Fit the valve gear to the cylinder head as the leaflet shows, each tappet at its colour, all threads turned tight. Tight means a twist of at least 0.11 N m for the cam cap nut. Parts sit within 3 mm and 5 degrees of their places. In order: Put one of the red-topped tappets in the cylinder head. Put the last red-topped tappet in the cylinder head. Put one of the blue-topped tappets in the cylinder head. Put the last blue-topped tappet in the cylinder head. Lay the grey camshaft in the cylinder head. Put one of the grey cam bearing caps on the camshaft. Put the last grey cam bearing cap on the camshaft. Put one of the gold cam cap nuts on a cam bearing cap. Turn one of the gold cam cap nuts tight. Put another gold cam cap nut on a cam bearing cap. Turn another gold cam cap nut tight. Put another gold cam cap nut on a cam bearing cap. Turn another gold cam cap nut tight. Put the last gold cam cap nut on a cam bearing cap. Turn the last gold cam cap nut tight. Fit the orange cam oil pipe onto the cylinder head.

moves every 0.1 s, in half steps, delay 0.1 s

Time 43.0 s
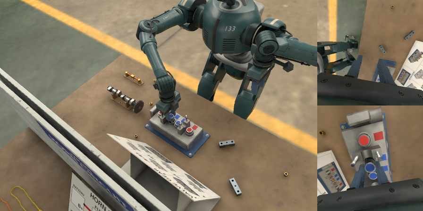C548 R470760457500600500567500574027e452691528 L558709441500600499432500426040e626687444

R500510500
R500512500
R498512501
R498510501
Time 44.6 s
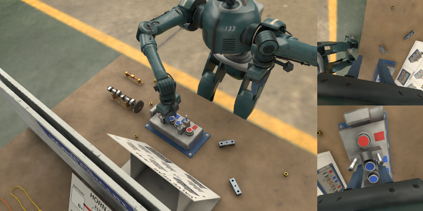C548 R470762457500600500567501574037e452692528 L558709441500600499432500426040e626687444

R484418512500500500511e495454521
R463422527e482454536
R441446545
R425478560
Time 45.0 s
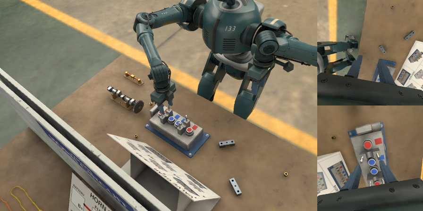C548 R465746461500600499567501574048e450684533 L558709441500600499432500426040e626686444

R418504565
R416516564
R416518564
R417520566
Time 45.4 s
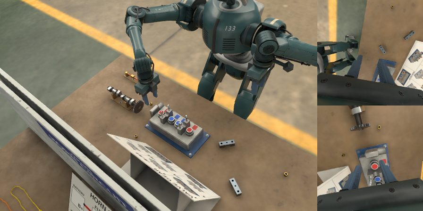C548 R447747475500600499567501574048e439683548 L558709441500600499432500426040e626687444

R418522565e470508564
R418522565
R418520565
R417522566502498499500
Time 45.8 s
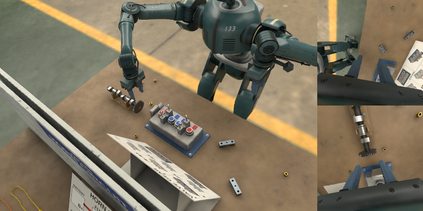C548 R429751489500600499567500574048e432685562 L558709441500600499432500426040e626687444

R417526566
R417528563
R422530559e490516544
R433534551
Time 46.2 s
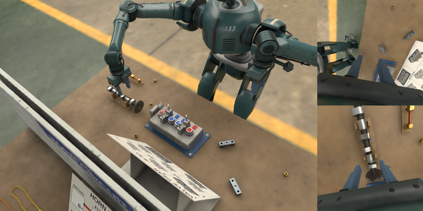C548 R411757503501600500566500575048e428690575 L558709441500600499432500426040e626687444

R451536538
R477532519
R494522505
R500512500
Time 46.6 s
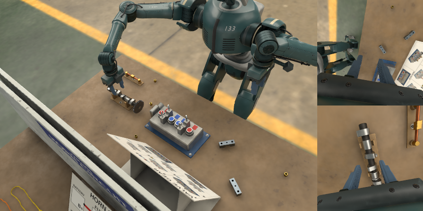C548 R403764510501600500566499575048e427694580 L558709441500600499432500426040e626687444

hold
hold
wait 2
R504516499
R507534500498502501500
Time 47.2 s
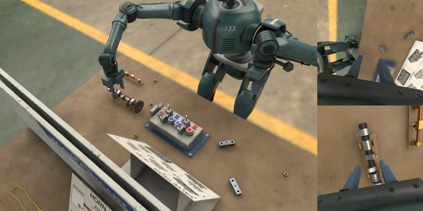C548 R403765510501600500566499575048e426695580 L558709441500600499432500426040e626687444

R507544500
R503542500
R500534500
R500526500
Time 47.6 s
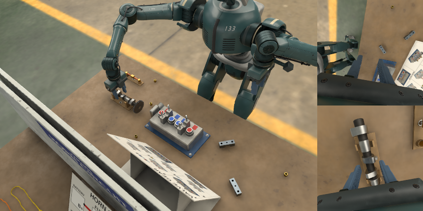C548 R404773510500600499567500574048e426698579 L558709441500600499432500426040e626687444

hold
R500504500
hold
R500500500501500502460
